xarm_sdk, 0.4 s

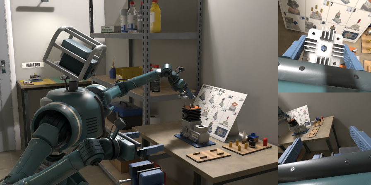R 403 -282 266, 63 77 -7, 77 -64 -9, 110. L 477 620 248, 54 40 -74, 59 -81 -1, 80. Base. Camera 583 -1253 612, -20 96 -18, 98 21 -1
right.set_servo_cartesian([402.6, -282.5, 265.8, -127.3, -83.3, -2.2])
right.set_gripper_position(850)
left.set_servo_cartesian([476.6, 619.6, 247.9, -179.6, -42.7, 35.8])
left.set_gripper_position(618)
base.move(0.0, 0.0, 0.0)

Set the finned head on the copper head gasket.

right.set_servo_cartesian([402.4, -282.7, 265.6, -127.0, -83.3, -2.4])
left.set_servo_cartesian([507.8, 558.3, 242.2, -179.7, -42.5, 37.1])
left.set_gripper_position(552)
